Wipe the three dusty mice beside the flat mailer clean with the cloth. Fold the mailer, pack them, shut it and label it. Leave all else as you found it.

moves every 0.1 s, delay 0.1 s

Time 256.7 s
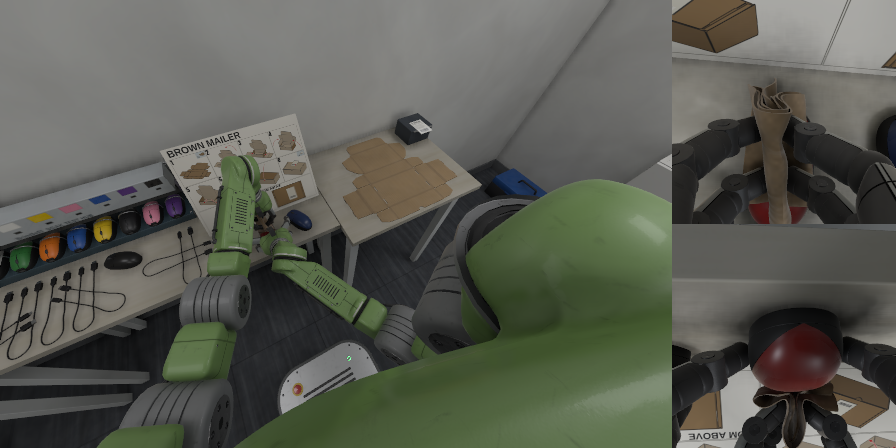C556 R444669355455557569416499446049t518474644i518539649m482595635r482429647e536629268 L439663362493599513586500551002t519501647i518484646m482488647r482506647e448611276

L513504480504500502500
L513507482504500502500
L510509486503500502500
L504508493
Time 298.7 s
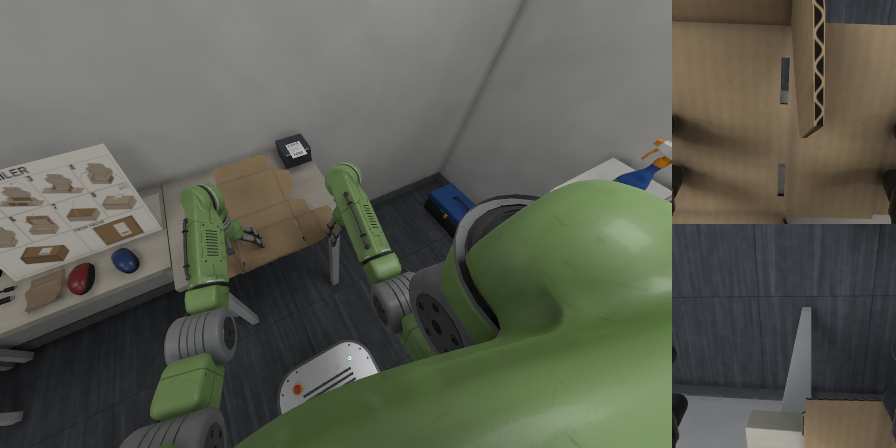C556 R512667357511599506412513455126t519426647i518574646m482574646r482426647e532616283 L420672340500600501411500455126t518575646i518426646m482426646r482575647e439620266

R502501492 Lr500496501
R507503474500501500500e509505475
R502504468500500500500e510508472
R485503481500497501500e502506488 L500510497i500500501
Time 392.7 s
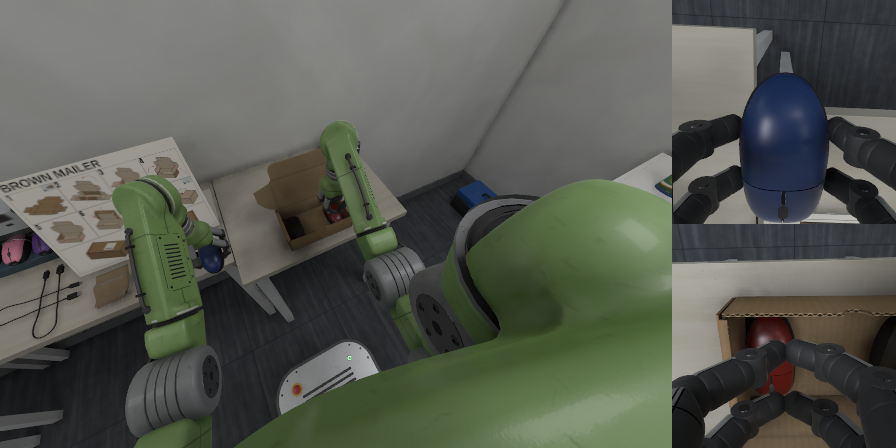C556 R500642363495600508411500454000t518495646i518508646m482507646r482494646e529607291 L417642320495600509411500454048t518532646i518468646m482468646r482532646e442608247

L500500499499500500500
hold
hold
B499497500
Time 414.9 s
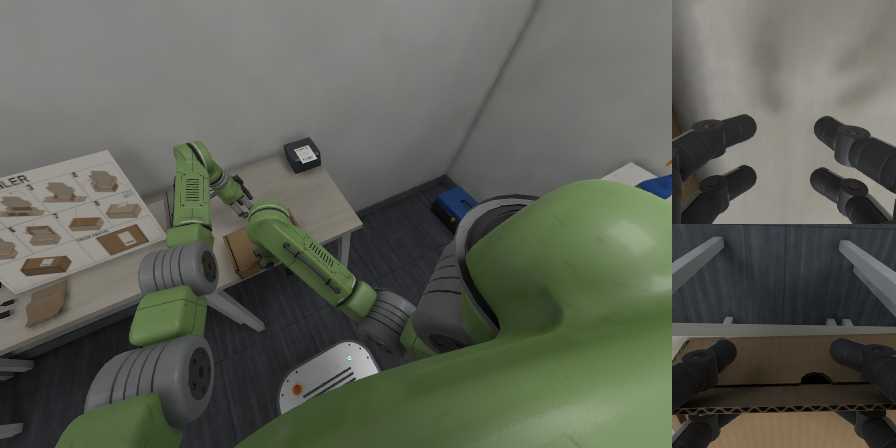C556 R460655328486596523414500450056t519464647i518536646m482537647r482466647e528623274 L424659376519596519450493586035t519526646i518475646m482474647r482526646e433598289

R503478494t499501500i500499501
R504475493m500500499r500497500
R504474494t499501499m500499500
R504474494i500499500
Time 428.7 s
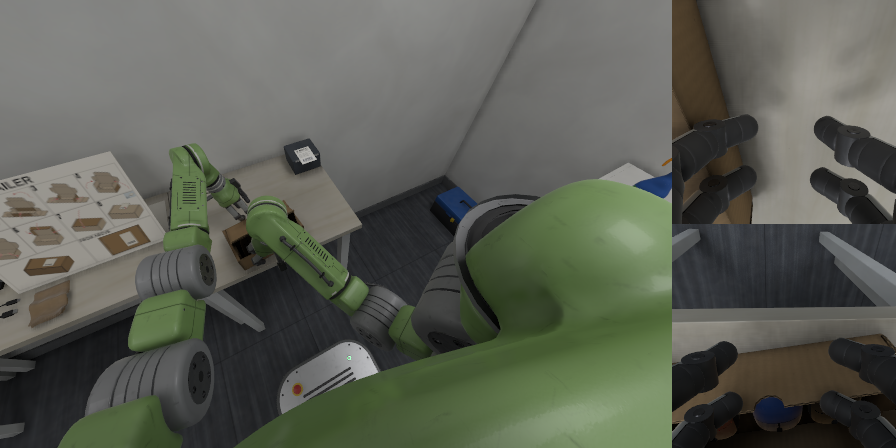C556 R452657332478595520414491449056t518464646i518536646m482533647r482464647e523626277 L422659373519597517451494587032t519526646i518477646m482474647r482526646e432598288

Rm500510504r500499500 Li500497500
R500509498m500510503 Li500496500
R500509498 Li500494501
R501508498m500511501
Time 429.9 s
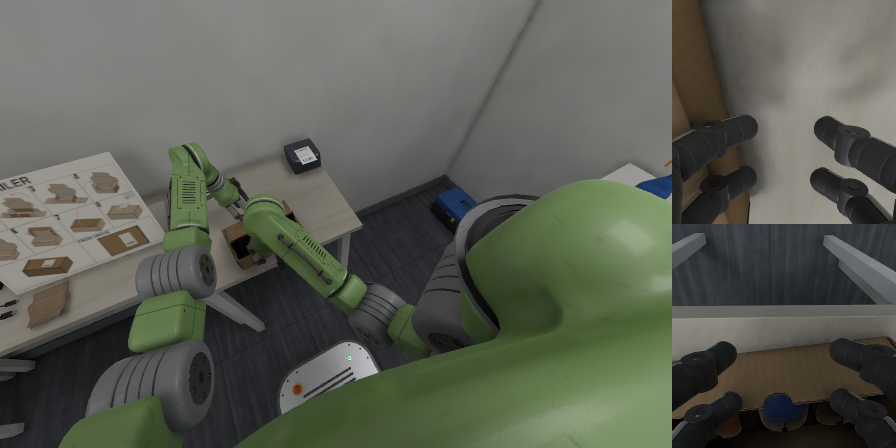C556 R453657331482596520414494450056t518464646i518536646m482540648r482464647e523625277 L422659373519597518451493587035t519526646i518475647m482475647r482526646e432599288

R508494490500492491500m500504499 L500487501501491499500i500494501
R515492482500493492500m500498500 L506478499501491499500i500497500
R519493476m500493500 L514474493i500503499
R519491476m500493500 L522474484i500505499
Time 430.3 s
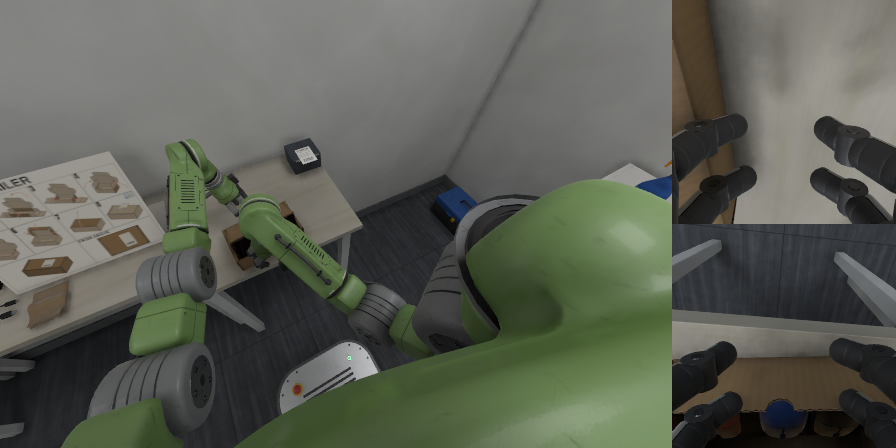C556 R458655326489598519418501443056t518464646i518536646m482543647r482464647e526623274 L424653373518596520443493582041t519526646i518469648m482475647r482526646e434599286

R515486482 L527479475
R508482491 L525488473
R501480497 L520496476
R498486500m500499500 L512503484
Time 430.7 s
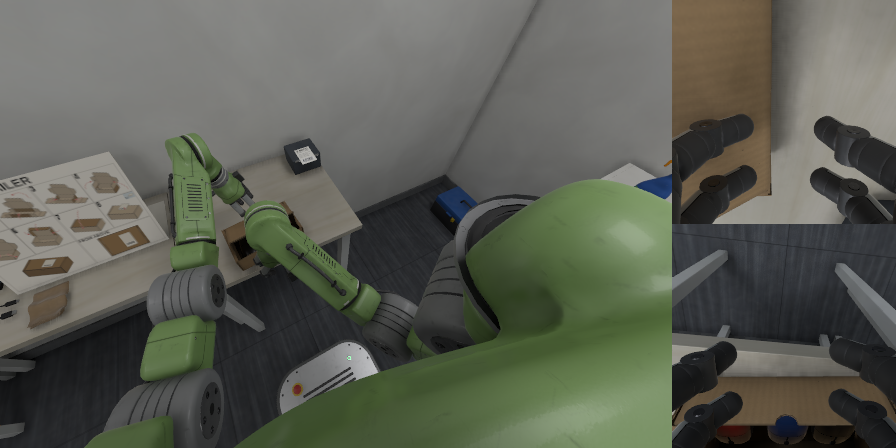C556 R462649321488598519418501443056t518464646i518536646m482537647r482464647e528620273 L433645365518596521443493582036t519526646i518474647m482475647r482526646e439605278

R499494501 L506506492
L503506496
L503507495
L504509494i500499500
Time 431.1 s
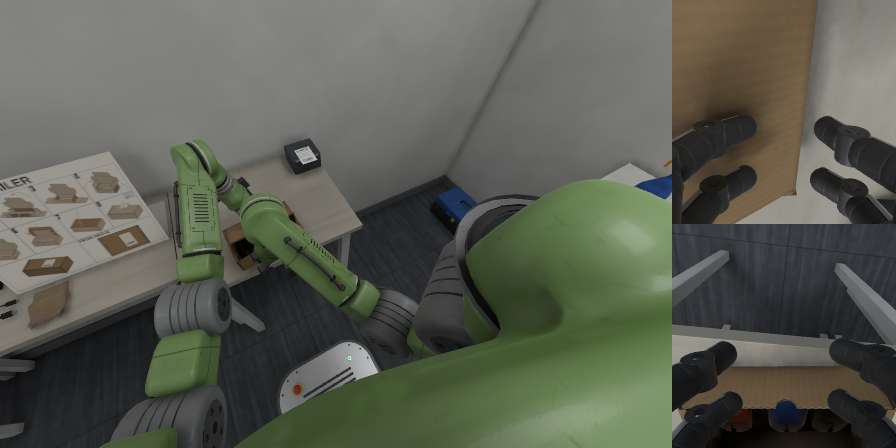C556 R462646321489598518418501443056t518464646i518536646m482536647r482464647e528619273 L436647361518596520443493582034t519526646i518476646m482475647r482526646e440607275

L504510495
L503511495
L502511496i500495501
L502510497i500494502
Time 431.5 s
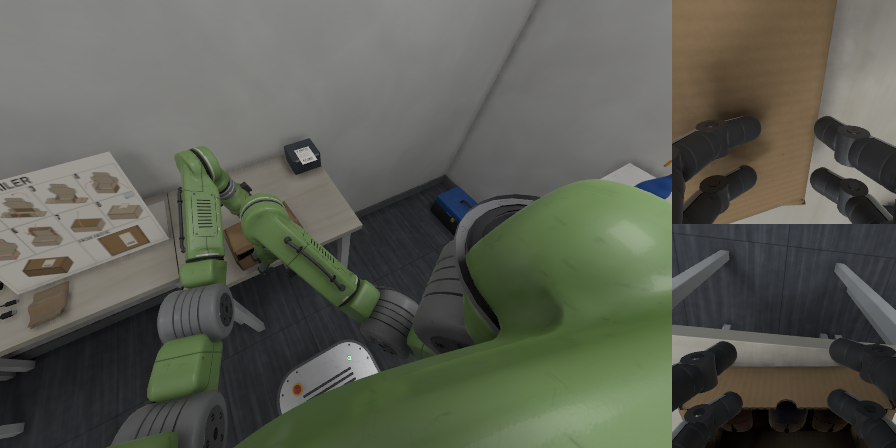C556 R462646321489598518418501443056t518464646i518536646m482536647r482464647e528619273 L437650360518596520443493582031t519526646i518479645m482475647r482526646e441610274

L501509497i500493502
L501507497i500492502
L501506498i500491503
L501506498
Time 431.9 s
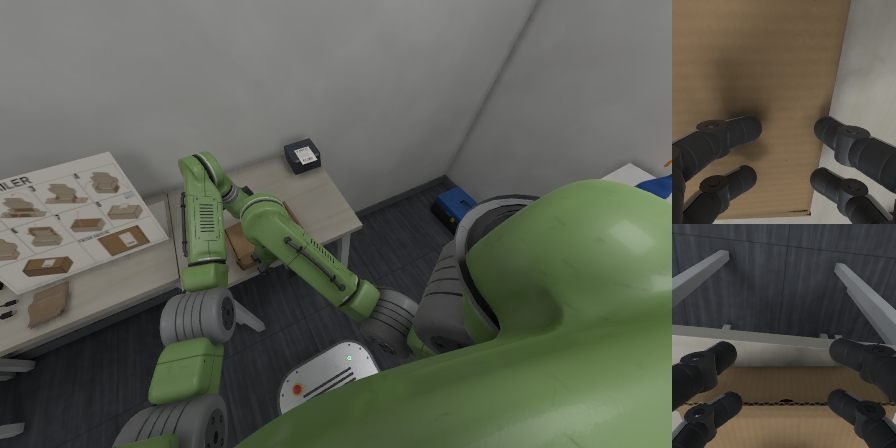C556 R462646321489598518418501443056t518464646i518536646m482536647r482464647e528619273 L437653359518596520443493582031t519526646i518478645m482475647r482526646e441611273

L501507498i500490503
L501507498i500489503
Li500488503
L501507498500500500500
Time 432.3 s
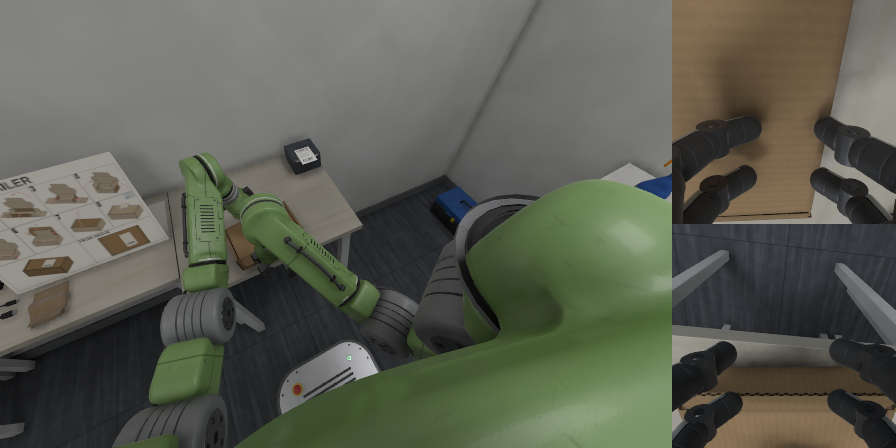C556 R462646321489598518418501443056t518464646i518536646m482536647r482464647e528619273 L437653360518596520443493582031t519526646i518478645m482475647r482526646e441611273

Li500487504
Li500486504
R497500503 Li500485504
R493502507499501499500 Li500484504
R490505510 Li500483504
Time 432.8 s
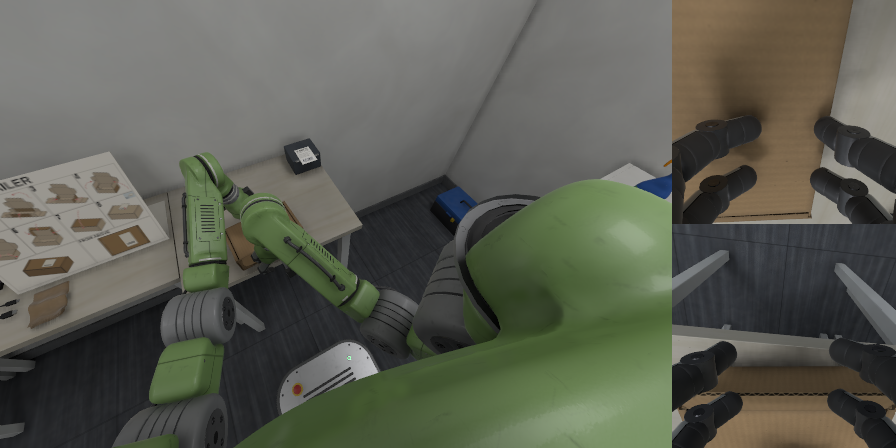C556 R461646322489598518418501443056t518464646i518536646m482536647r482464647e526618274 L437653360518596520443493582032t519526646i518478645m482475647r482526646e441611273

R491507511
R495510507 L501507498i500482504
R499513502 Li500481504
R502516498
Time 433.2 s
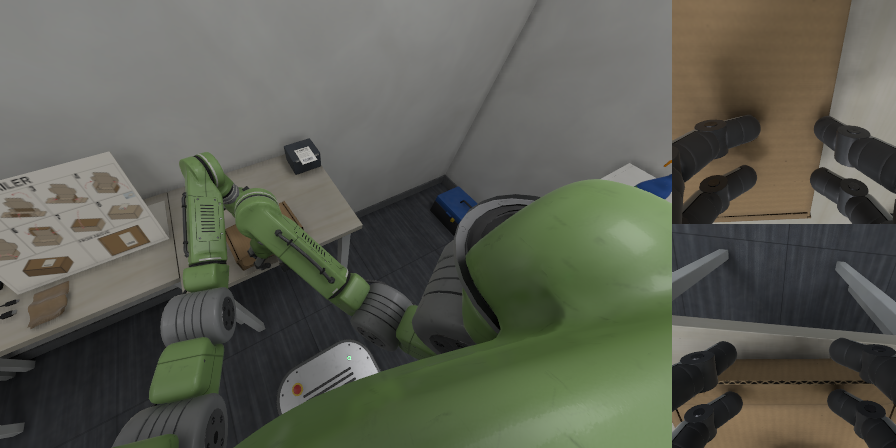C556 R458650326490598517417502444056t518464646i518536646m482536647r482464647e524620276 L437653360518596520443493582033t519526646i518477645m482475647r482526646e441611273

R504517496 Li500481505
R504518496 Li500480505
R502518497 Li500479505
R501518500
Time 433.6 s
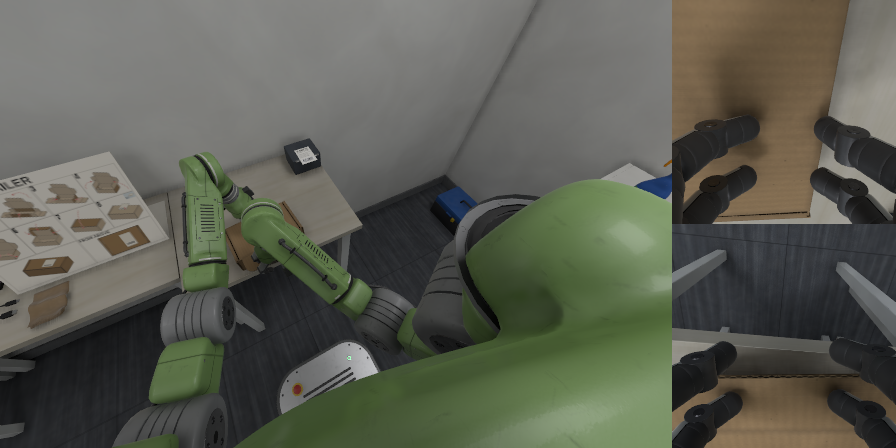C556 R459657325490598518417501444056t518464646i518536646m482536647r482464647e526624274 L437653360517596521444493582033t519526646i518477646m482475647r482526646e441610273

R499516503 Li500478504
R498515505
R497513506 L502508498i500477503
R496510506
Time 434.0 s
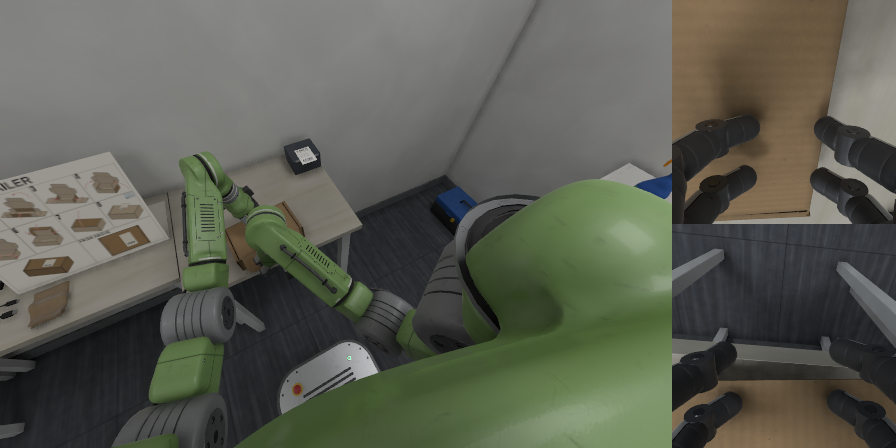C556 R458662326489598518417501444056t518464646i518536646m482536646r482464646e526626275 L437653360517596521444492582033t519526646i518477646m482475647r482526646e441610274

R496508507 L502507498i500476503
R497506506 Li500476503
Li500476503
Rr500500501
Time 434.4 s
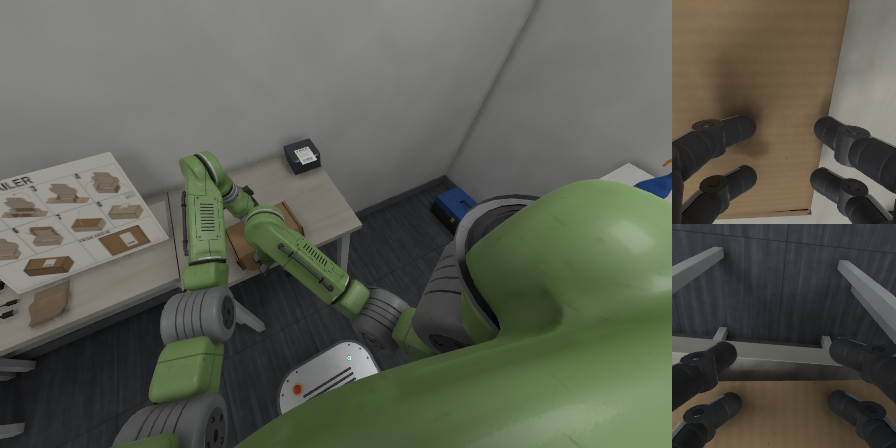C556 R457663328489598518417501444056t518464646i518536646m482536646r482464646e524626277 L437652360517596521444492582036t519526646i518474647m482475647r482526646e440610275

hold
hold
R500503500
R503501496
R504497493r500500501e505501497 Li500479502
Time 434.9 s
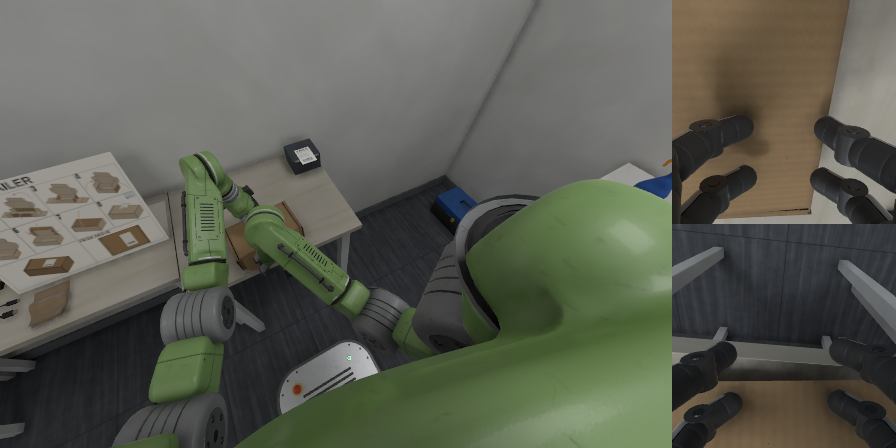C556 R458663327489598518417501444056t518464646i518536646m482536646r482464647e525626276 L437652360517596521444493582037t519526646i518473647m482475647r482526646e441610274

R505492493m500501501e504500497 L501507498
R503488495e501498499 L498500497i500482502
R502487496 L494490499
R501491497 L484488510501501500500i500489502
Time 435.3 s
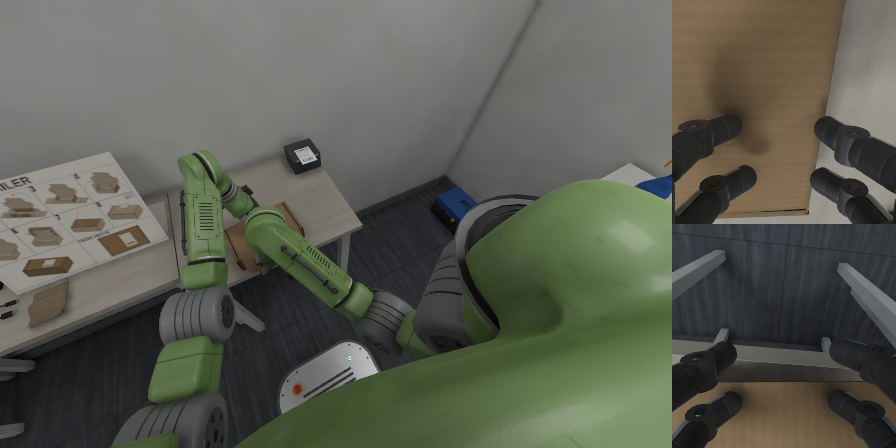C556 R459659324489598518417501444056t518464646i518536646m482537647r482464647e526625274 L436651359518596520443494582052t519526646i518458649m482475647r482526646e440609274

Rr500500499 L475491524501501500500i500508499
R500499500 L469500532i500517498
Rm500499499 L468505534i500517497
L477513525
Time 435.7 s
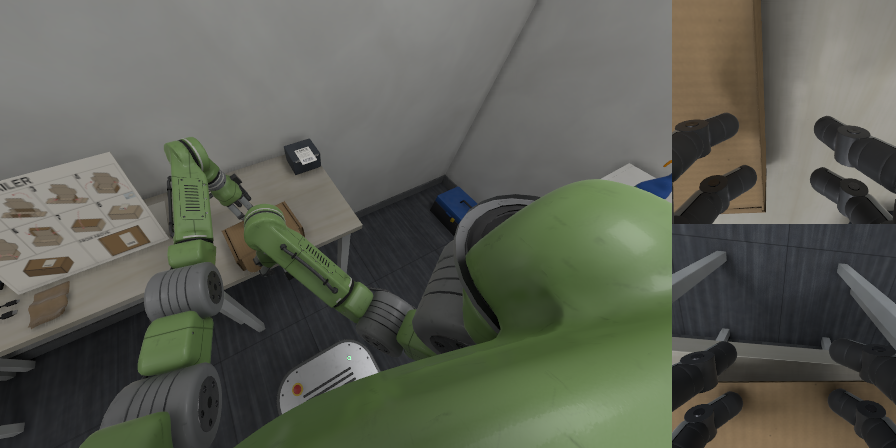C556 R459658324490598518417501444056t518464646i518536646m482537647r482464646e526625274 L425650371519596519444494583040t519526646i518469647m482475647r482526646e434600285

L489522512i500505499
L498525500
L502520495
L502512495
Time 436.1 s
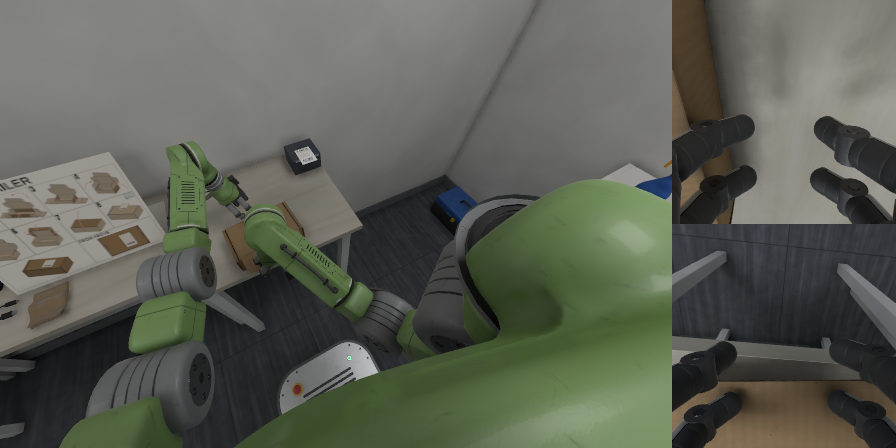C556 R460658324490598518417502444056t518464646i518536646m482536646r482464646e526625274 L422659374518596520444494583036t519526646i518474646m482475647r482526646e432601287

hold
hold
L501501499
Li500497501
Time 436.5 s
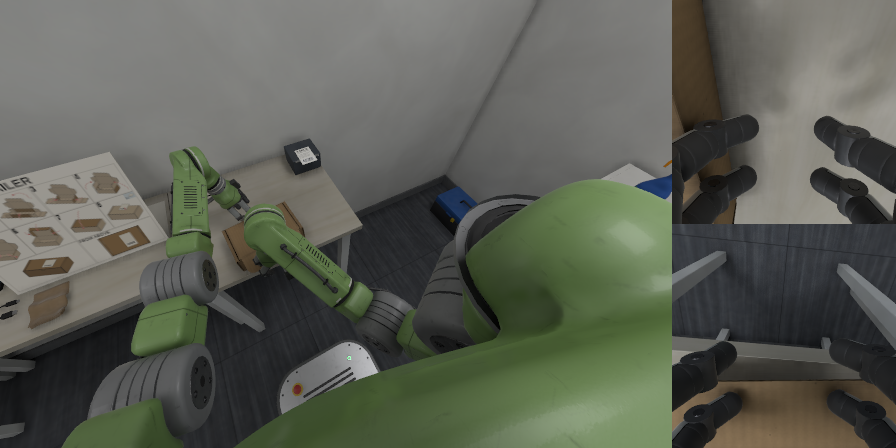C556 R460658324490598518417501444056t518464646i518536646m482536646r482464646e526625274 L422660373518596520444493583033t519526646i518476646m482475647r482526646e432602286

R502501497
R504503496500499500500m500500501 Li500496501
R502508499
R498513504
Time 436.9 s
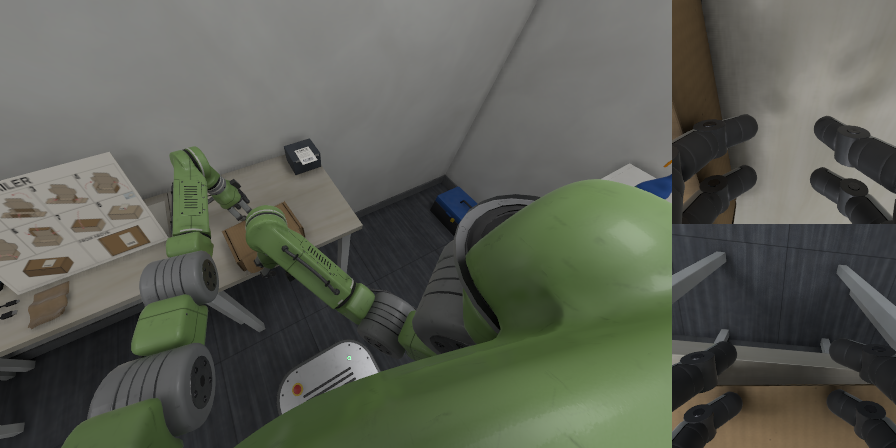C556 R460660324489598517418501443056t518464646i518536646m482536647r482464646e528626273 L422660373518596520444493583034t519526646i518476647m482475647r482526646e432602287

R495514508
R493512510
R492507511m500501500 Li500495500
R492503511
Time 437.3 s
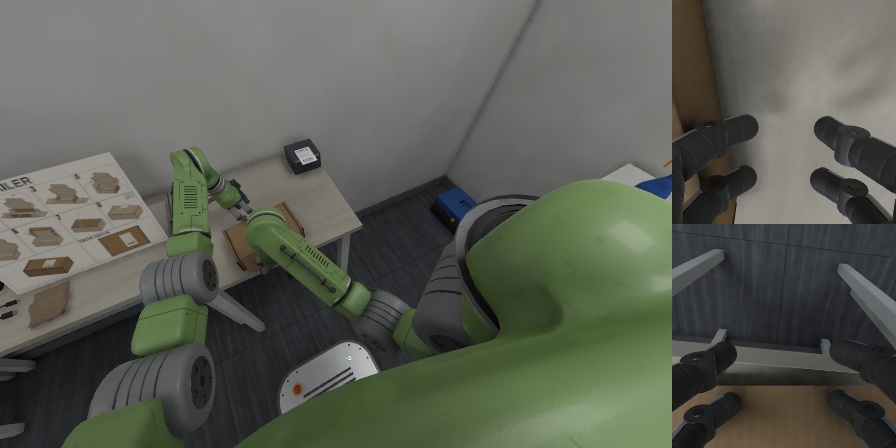C556 R458664327490598517418501443056t518464646i518536646m482536647r482464646e525627276 L422660374518596520444493583031t519526646i518478646m482475647r482526646e432601287

R493499510
R493494510r500501501 Li500489502
R494491508 Li500486503m500498500
R495489506 Li500483503m500497500
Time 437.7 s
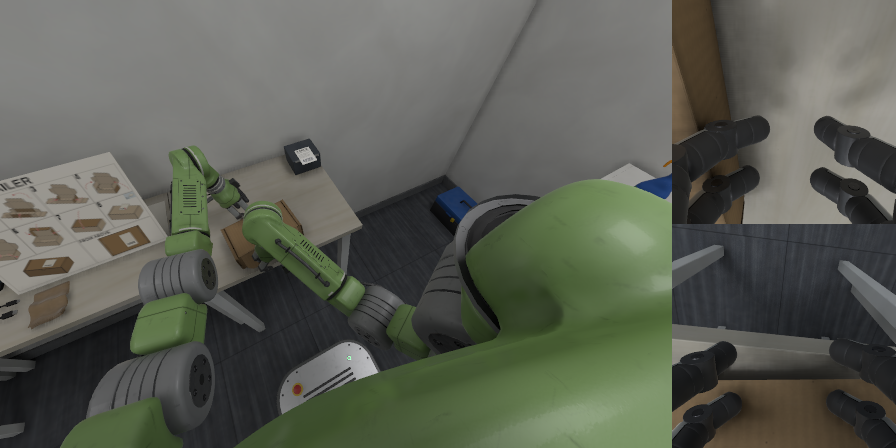C556 R456663330490598517418501442056t518464646i518536646m482535646r482464646e522626278 L421660374518596520445493583026t519526646i518483645m482476647r482526646e432601287

R497491504m500502501 Li500481503
Li500480502m500497500
Li500479502m500497500
Rm500501501 Li500478502
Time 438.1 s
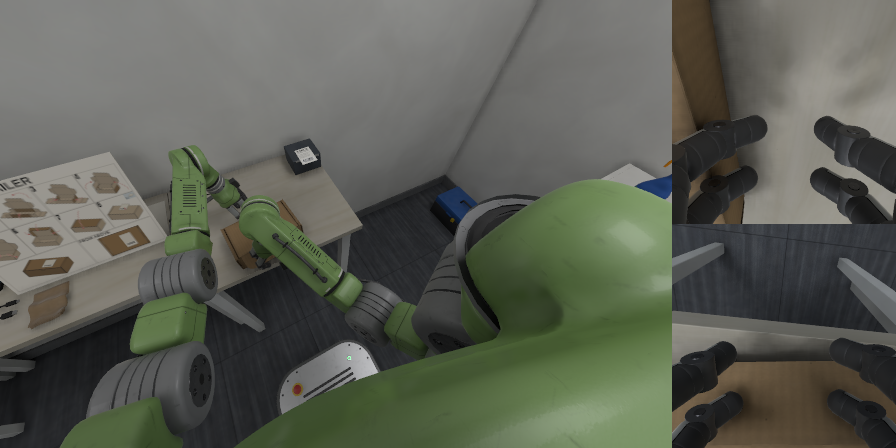C556 R455660331490598517418501442056t518464646i518536646m482536646r482464647e521625278 L422660374518596520445493583029t519526646i518481646m482475646r482526646e432601287

Rr500499500 Li500477502
Li500477502
Li500476502
hold
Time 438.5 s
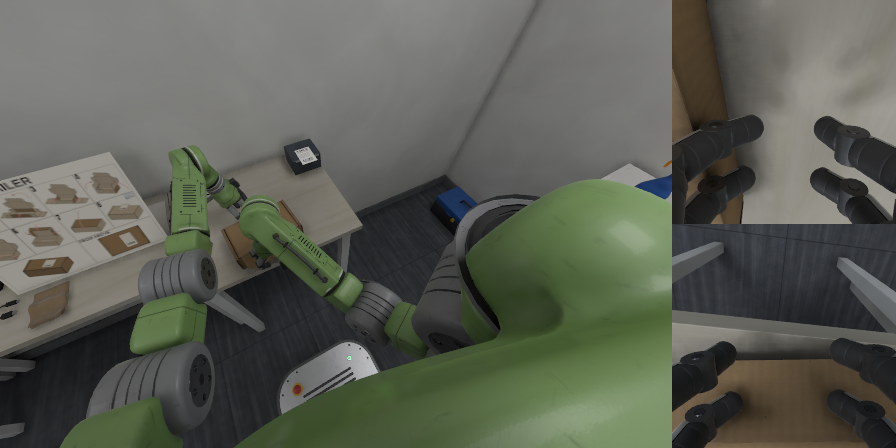C556 R455660331489598517418501442056t518464646i518536646m482536646r482464647e521625278 L422660374518596520445493583031t519526646i518479646m482474646r482526646e432601287

Li500475501
Rm500502501 Li500475501
Li500475501m500501500
Li500475501
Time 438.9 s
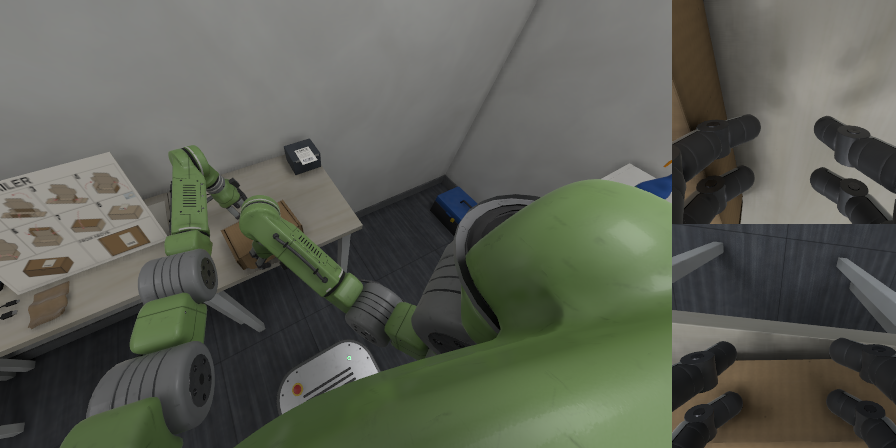C556 R455660331489598517419501442056t518464646i518536646m482536646r482464647e521625278 L421660374518596520445493583033t519526646i518477647m482473646r482526646e432601287

hold
Li500474500
hold
hold
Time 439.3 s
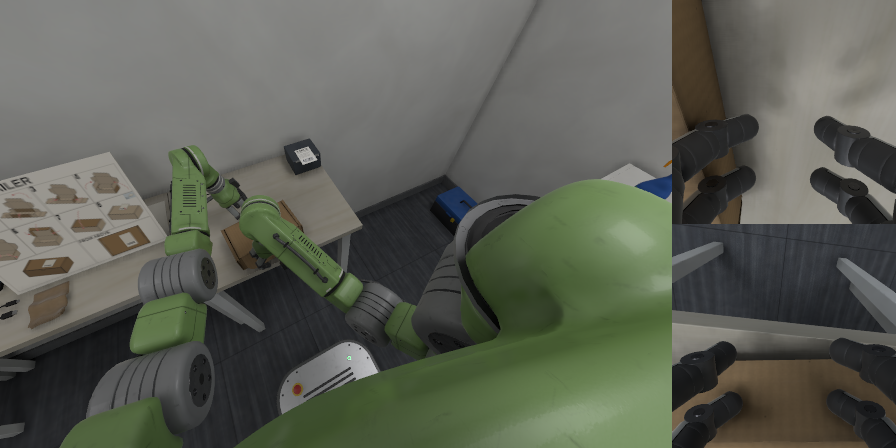C556 R455660331489598517419501442056t518464646i518536646m482536647r482464647e521625278 L421660374518596520445493583034t519526646i518476647m482474646r482526646e432601287

hold
hold
Rm500503501 Li500475500
hold
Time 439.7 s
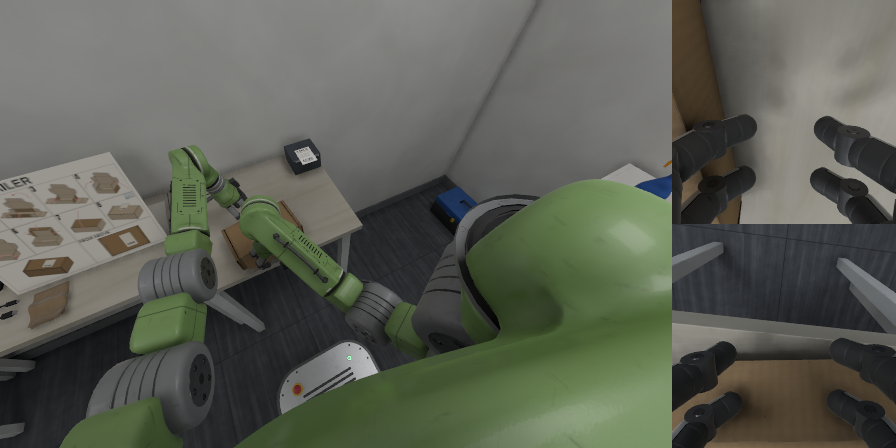C556 R455660331489598517419501442056t518464646i518536646m482536646r482464647e521625278 L421660374518596520445493583035t519526646i518475647m482474646r482526646e432601287

hold
hold
hold
hold
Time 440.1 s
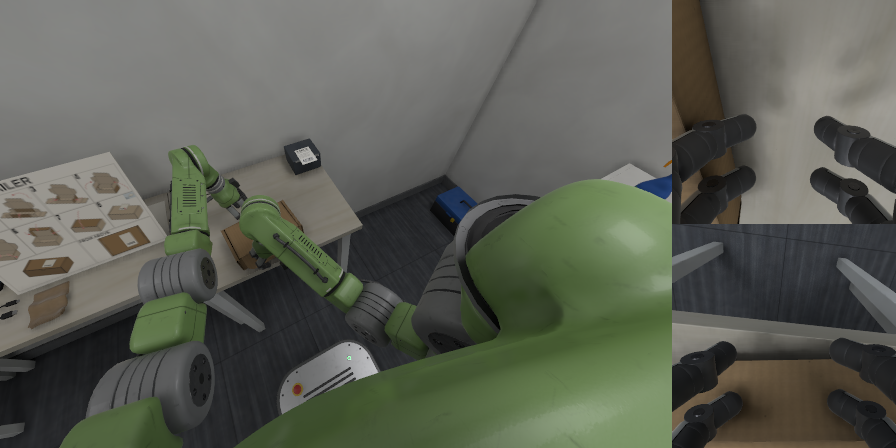C556 R455660331489598517419501442056t518464646i518536646m482536646r482464647e521625278 L421660374518596520445493583035t519526646i518475647m482474646r482526646e432601287

hold
R499501502 Li500475500
R501504500502500501500 Li500475500
R505510496504499502500 Li500475501
R508517492505499503500 Li500476501
R509521490505500503500
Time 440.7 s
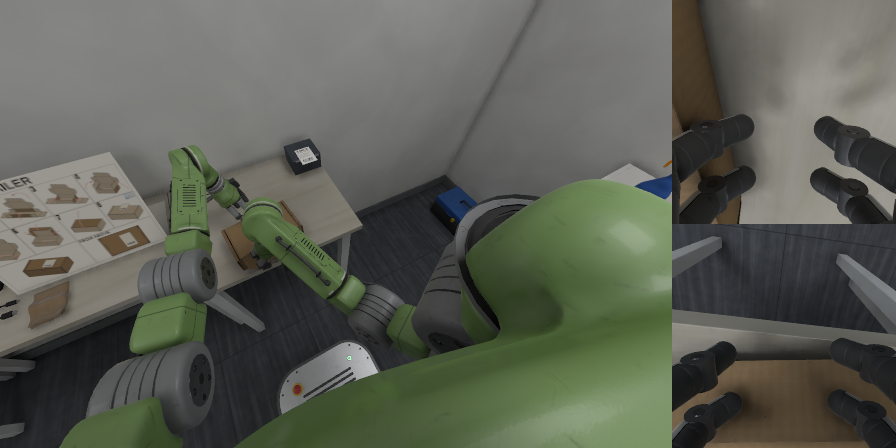C556 R456662330486597520419501441056t518464646i518536646m482537646r482464646e526628275 L421660374518596520445493583038t519526646i518471647m482474646r482526646e432601287

R508521491505500503500 Li500481500
R507520492506500504500m500501501
R504516495505500503500 Li500485499
R501512499504501502500m500500501 Li500487499
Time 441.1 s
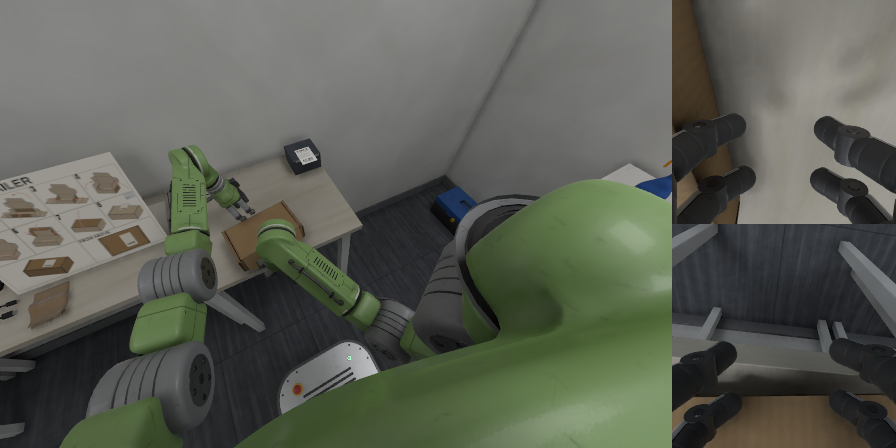C556 R459669327481594527420501440056t518464646i518536646m482538647r482464647e534632269 L422660374518596520445494583044t519526646i518465648m482474646r482526646e432601287

R497506504 Li500492499
R494502507m500499500 Li500495500
R493498508 Li500496500
R493494508 Li500496500
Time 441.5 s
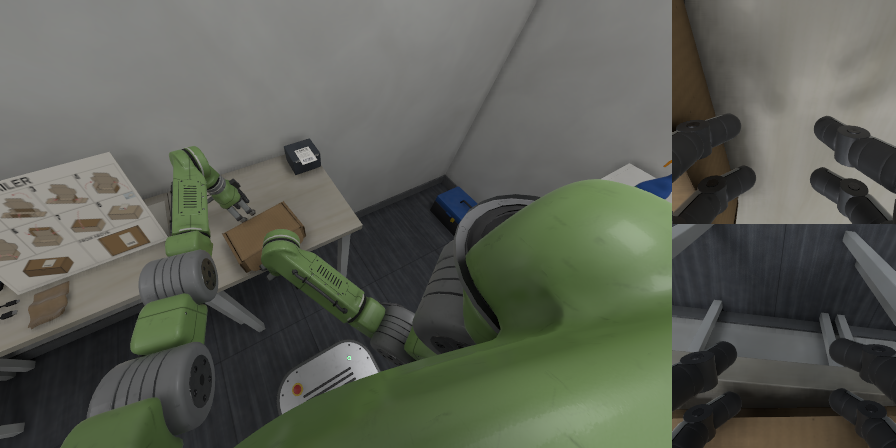C556 R458672328480593530420502441056t518464646i518536646m482537647r482463647e533633270 L422660374518596520445493583041t519526646i518468647m482474646r482526646e432601287

R493489508m500499500r500501500 Li500494500
R493485507 Li500492501
R495485505
R496484504
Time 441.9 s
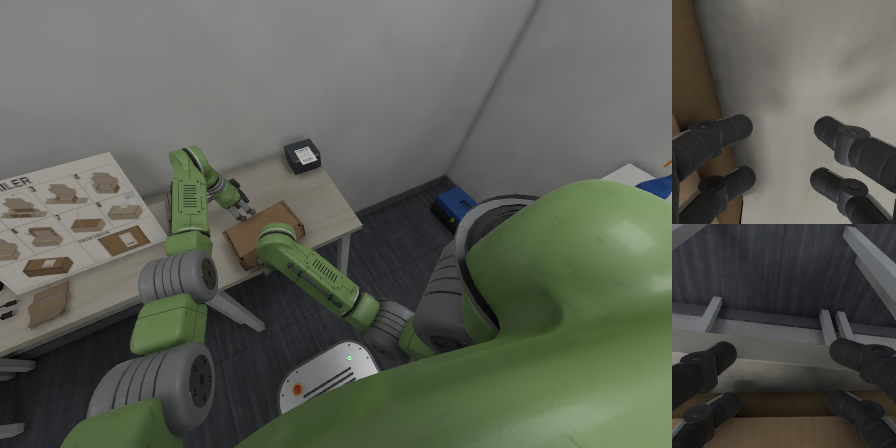C556 R456668331480593530419502441056t518464646i518536646m482536647r482463647e530632272 L422660374518596520445493583037t519526646i518473647m482474646r482526646e432601287

R497484503m500500499 Li500493501
R497483503r500502499
R497483503 Li500494501
R497482502r500502500
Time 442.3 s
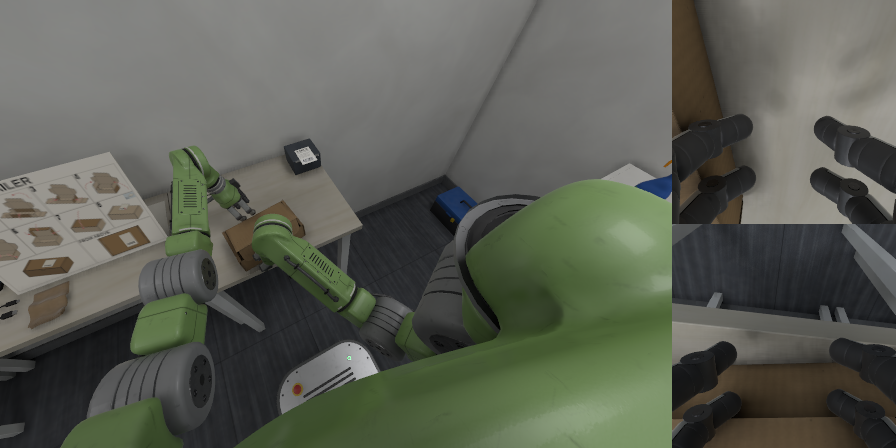C556 R455662332480593530419502441056t518464646i518536646m482536646r482464646e528630273 L422660374518596520445494583037t519526646i518473647m482474646r482526646e432601287

R498486502 Li500495501
R498491501
hold
hold
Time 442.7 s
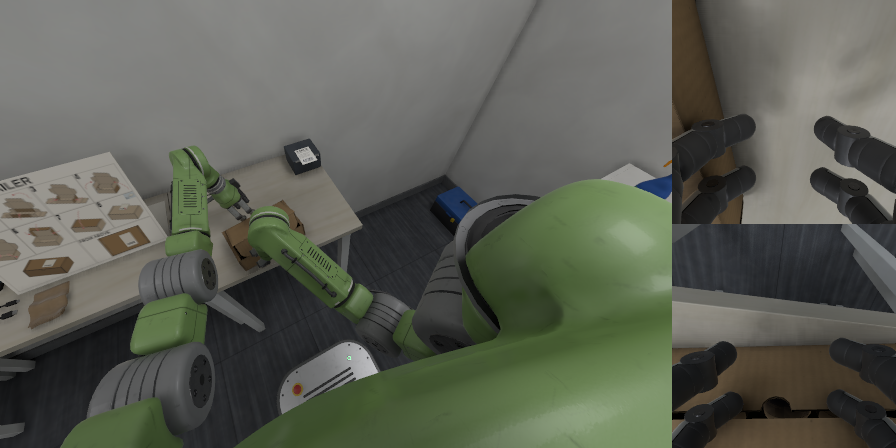C556 R454658333480593530419502441056t518464646i518536646m482536646r482464646e526629274 L422660374518596520445494583035t519526646i518475647m482474646r482526646e432601287

hold
hold
R502496501500499501500m500501501r500500501 Li500494500
R503494503500498501500
R501493505499499499500
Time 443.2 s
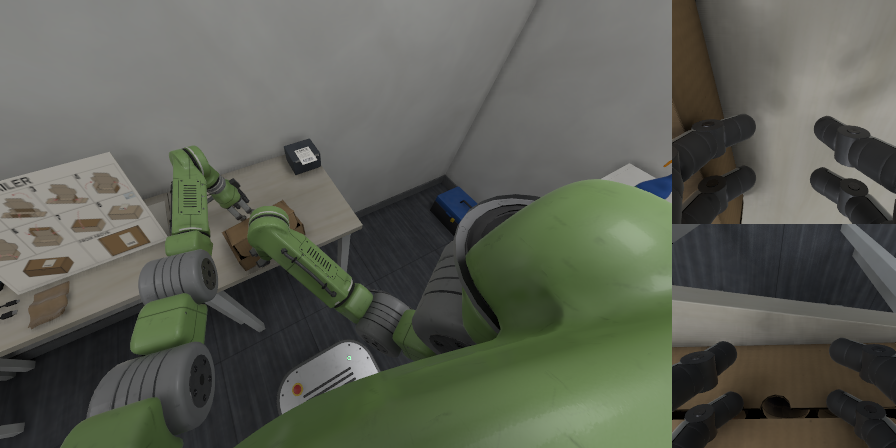C556 R455658333479593529420501440056t518464646i518536646m482537647r482465647e527628274 L422660374518596520444494583036t519526646i518474647m482474646r482526646e432601287

R497492506497500498500
R493493508495500497500m500499500r500499499
R492495510494501495500 Li500491501
R491496511494501495500m500499500r500499499
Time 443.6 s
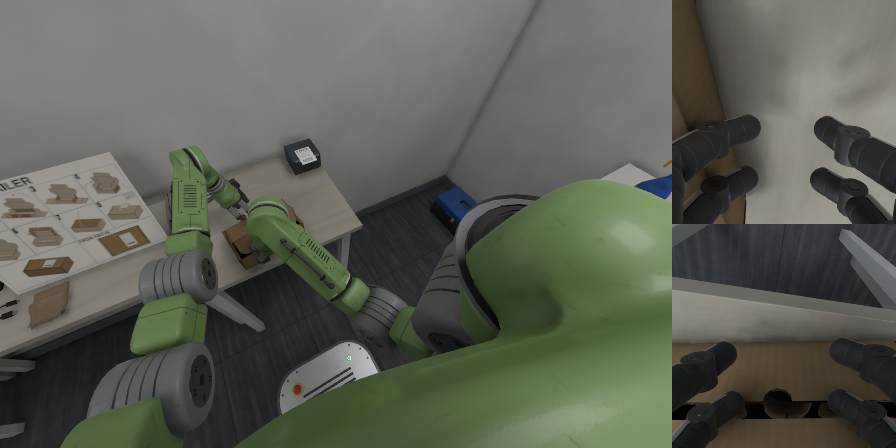C556 R454656335483596524421501438056t518464646i518536646m482537647r482464647e521625279 L421660374518596520445493583030t519526646i518480646m482478646r482526646e432601287

R492497510494501496500 Li500485502
R494501508496502498500r500499500 Li500482502m500495501
R496504505498502499500 Li500478503m500494501
R497508503 Li500475504m500493502
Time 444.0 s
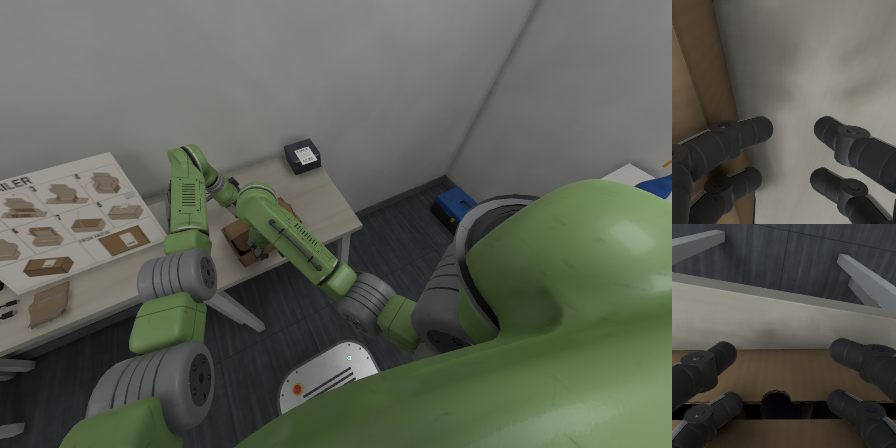C556 R452657337489598516422501438056t518464646i518536646m482536646r482464646e517622283 L421659375518596521445493583024t519526646i518486644m482478646r482526646e432600288

R498513503 Li500472504m500493502
R498516502 Li500470504m500493502
R499518502r500499502 L503508496i500468503m500492501
R499518502r500499503 L498500494499496499500i500466503
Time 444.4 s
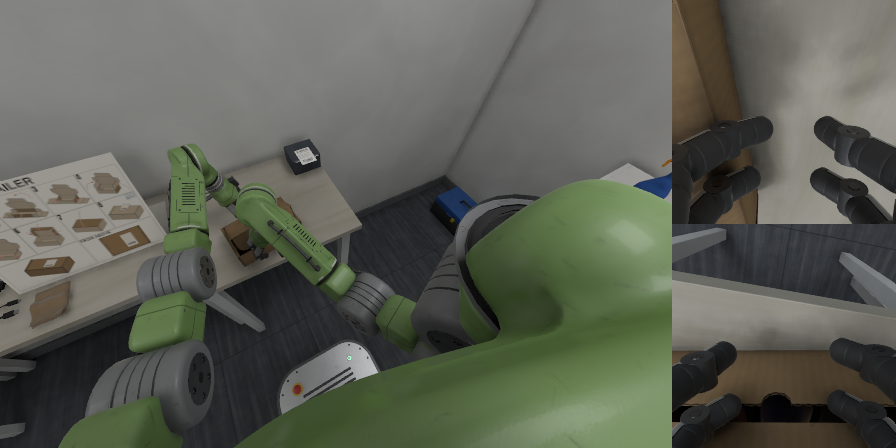C556 R452658338488598519422503437056t518464646i518536646m482536646r482463644e517623284 L421658375518596521445492583025t519526646i518485645m482477646r482526646e431600289

Rr500500504 L494490490499493499500i500465503
Rm500500502r500500505 L500481484i500466502m500496501
Rr500499506 L511475479500497500500m500502500
L522473471m500504499
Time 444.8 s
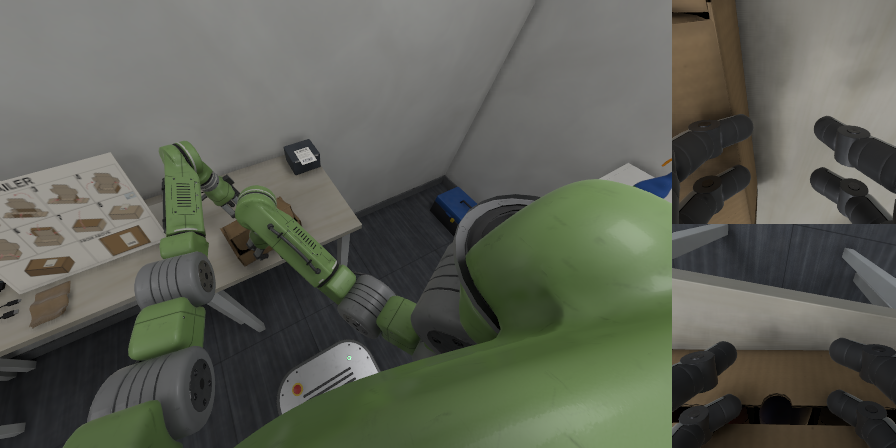C556 R452658339488597520422504438056t518464646i518536646m482536646r482464644e517624283 L420651371517596521440493580043t519526646i518467647m482470647r482526646e432603284

L527478466i500485500m500504499
Rr500499505 L525491469i500490501
Rr500498505 L520504477i500492501
Rm500501500r500500503 L512513485i500494501
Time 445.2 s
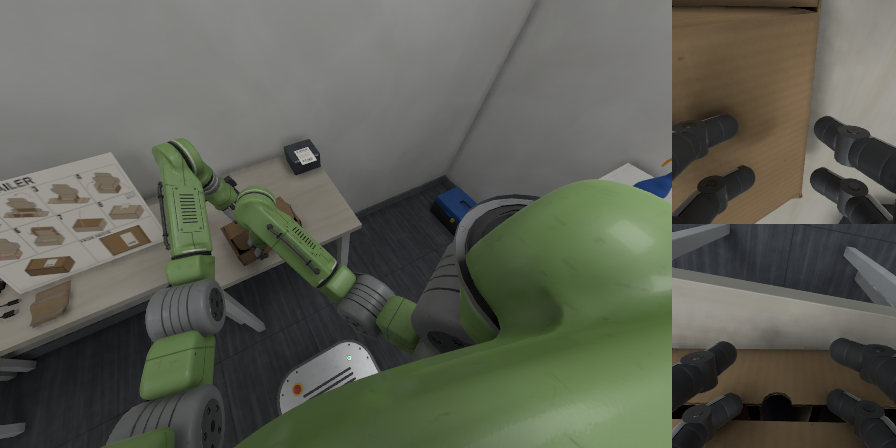C556 R452661338490598518422503438056t518464646i518536646m482536648r482463649e517624283 L430644358516596522439492579049t519526646i518461647m482474646r482526646e438609273

L509512489i500497501
Rr500501499 L507510491i500494502
Rm500500499 Li500492503
Rr500501498 Li500489504
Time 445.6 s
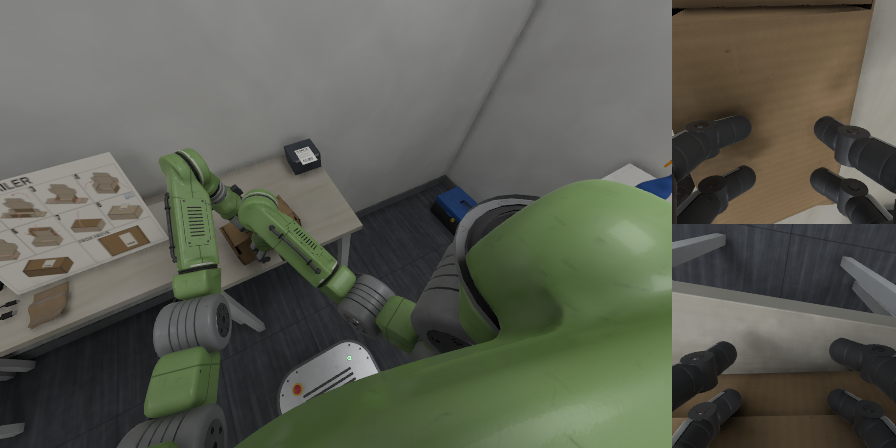C556 R453663338490598516421502438056t518464646i518536646m482536648r482463650e517624283 L433646354516596521439493579035t519526646i518474646m482474646r482526646e440611270

Rr500501498
hold
R501499499502499503500r500500498
R504502497505497505500m500500499 L501504499
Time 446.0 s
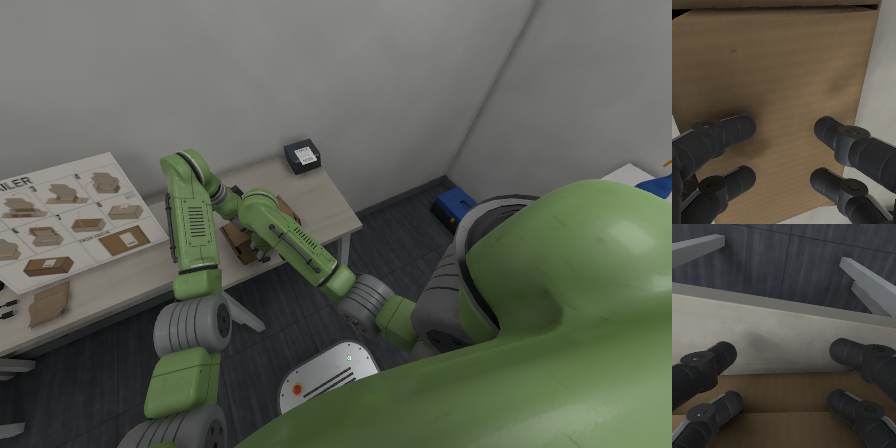C556 R453663338490598516421502438056t518464646i518536646m482536647r482464648e518625282 L433646354516596521439493579035t519526646i518475646m482474646r482526646e440610270

R505504495507498506500 L498496503500498499500
R505502495508499506500 L495487509501497500500i500489502
R504502496507500506500 L486489521i500499500
R502503497506500505500 L479499532501498501500i500508498
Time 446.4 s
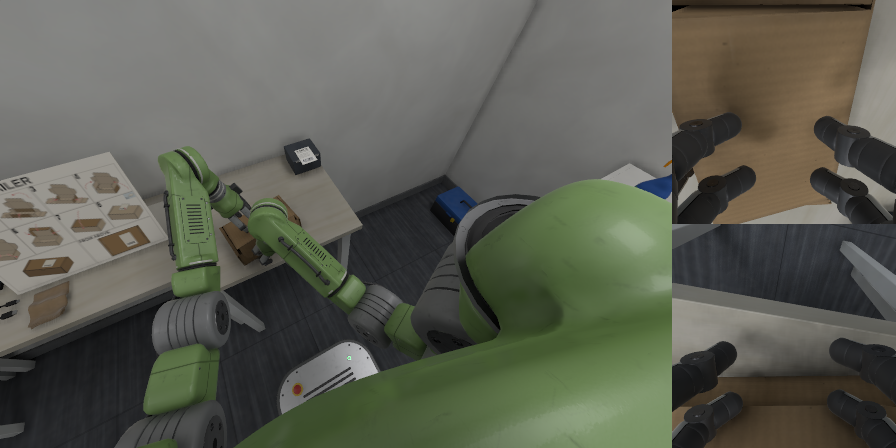C556 R454664336481595525423502436056t518464646i518536646m482536646r482464646e525629276 L431644357516596521438493578046t519526646i518463649m482474646r482526646e438608274

Re507508494 L473506540502499501500i500510497
R500501500501500501500 L471510542i500508498
R500499500 L473513539503500501500
L477516533
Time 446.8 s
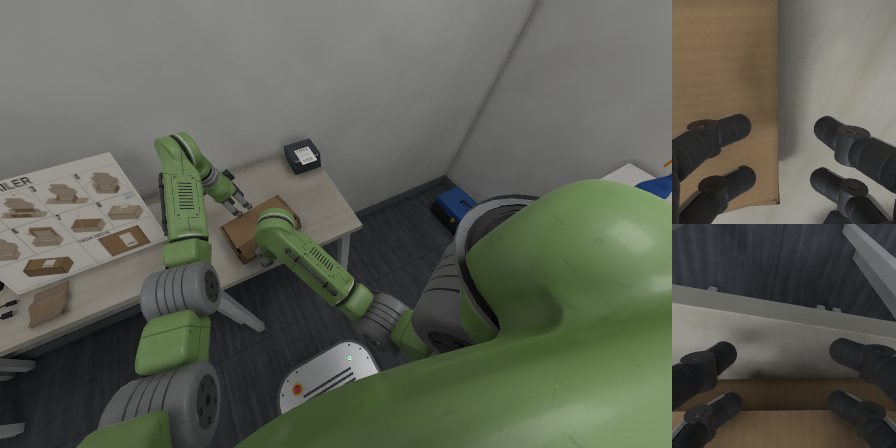C556 R454665336478593529423501436056t518464646i518536646m482536646r482464646e527631274 L421647372515596522437492577037t519526646i518473647m482474646r482526646e432598287

L486523521
L495527511
Rm500500501 L501530503
L503527500
